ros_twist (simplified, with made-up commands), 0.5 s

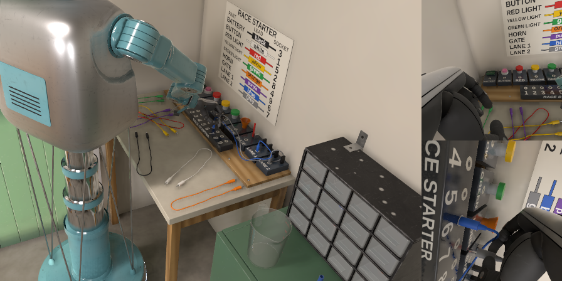R 491 -307 90, -18 -83 -53, 97 -25 6, 1, tips 17 35 106, 19 56 108, 6 45 63. L 382 113 297, -4 -50 -86, -100 8 -1, 12, tips 17 -28 107, 17 -66 108, 6 -44 74. Base. Camera -804 -879 994, 74 35 -58, 48 -87 9

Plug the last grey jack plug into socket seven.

right_twist: {linear: {x: 0.001, y: 0.003, z: -0.025}, angular: {x: 0.00, y: -0.02, z: 0.00}}
right_gripper: {position: 0.000}
right_thumb: {thumb_x: 0.000, thumb_y: 0.000, thumb_z: 0.000}
right_index: {index_x: 0.000, index_y: 0.000, index_z: 0.000}
right_middle: {middle_x: 0.000, middle_y: 0.000, middle_z: 0.000}
left_twist: {linear: {x: 0.000, y: 0.000, z: 0.000}, angular: {x: 0.00, y: 0.00, z: 0.00}}
left_gripper: {position: 0.012}
left_thumb: {thumb_x: 0.000, thumb_y: 0.000, thumb_z: 0.000}
left_index: {index_x: 0.000, index_y: 0.000, index_z: 0.000}
left_middle: {middle_x: 0.000, middle_y: 0.000, middle_z: 0.000}
cmd_vel: {linear: {x: 0.000, y: 0.000}, angular: {z: 0.000}}
